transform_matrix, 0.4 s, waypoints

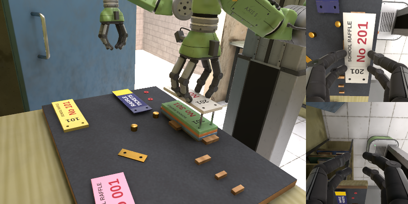R 421 -380 1016, 0 14 -99, -100 -5 0, 23, tips 18 -20 147, 18 20 147, -18 20 147, -18 -20 147. L 421 145 1013, 0 0 -100, -100 -1 0, 41, tips 19 28 146, 18 -29 146, -18 -29 146, -18 31 146. Base. Camera 786 543 1235, -48 -77 -43, -86 50 6
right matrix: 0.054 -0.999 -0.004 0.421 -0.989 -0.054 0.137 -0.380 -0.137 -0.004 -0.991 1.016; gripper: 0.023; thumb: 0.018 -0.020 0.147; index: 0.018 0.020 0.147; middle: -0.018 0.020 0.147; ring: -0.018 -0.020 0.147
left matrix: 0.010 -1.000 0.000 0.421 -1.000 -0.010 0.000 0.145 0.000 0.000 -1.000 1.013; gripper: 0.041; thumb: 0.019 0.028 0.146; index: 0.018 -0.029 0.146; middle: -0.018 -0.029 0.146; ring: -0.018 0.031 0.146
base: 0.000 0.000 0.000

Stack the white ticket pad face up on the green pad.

right matrix: 0.055 -0.999 -0.004 0.422 -0.989 -0.055 0.137 -0.380 -0.137 -0.003 -0.991 1.016
left matrix: 0.018 -1.000 0.004 0.423 -1.000 -0.018 -0.006 0.145 0.006 -0.004 -1.000 1.003; gripper: 0.027; thumb: 0.019 0.020 0.144; index: 0.018 -0.013 0.142; middle: -0.018 -0.013 0.141; ring: -0.018 0.013 0.141
